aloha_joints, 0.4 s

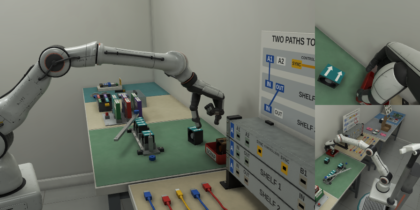R joints 15 37 64 -2 48 -28, 839 -162 114, 4 0 -100, 100 -8 4, 36, tips 21 27 177, 21 106 178, 9 62 105, -14 57 94, -30 55 85. Torso joints 407. Base. Camera 120 -1239 530, 41 88 -25, 90 -43 -4
[0.266, 0.642, 1.109, -0.040, 0.832, -0.495, 0.26, 0.021, 0.027, 0.177, 0.021, 0.106, 0.178, 0.009, 0.062, 0.105, -0.014, 0.057, 0.094, -0.030, 0.055, 0.085, 0.407, 0.000, 0.000, 0.000]

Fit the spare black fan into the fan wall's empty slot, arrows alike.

[0.167, 0.579, 1.223, -0.015, 0.770, -0.480, 0.27, 0.022, 0.026, 0.177, 0.021, 0.106, 0.178, 0.009, 0.062, 0.105, -0.014, 0.058, 0.094, -0.030, 0.056, 0.084, 0.407, 0.000, 0.000, 0.000]
